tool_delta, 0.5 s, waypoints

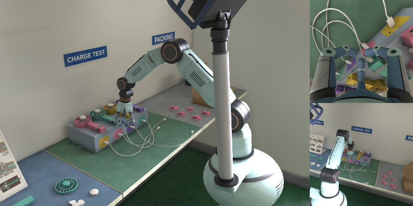R -182 685 1328, -11 99 2, -91 -11 40, 20, tips 0 -18 133, 15 9 133, -16 9 132. Base. Camera 796, 0 38 92, 100 1 0

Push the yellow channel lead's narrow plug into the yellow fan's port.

R493479470500500498499t500500500i500500500m500500500
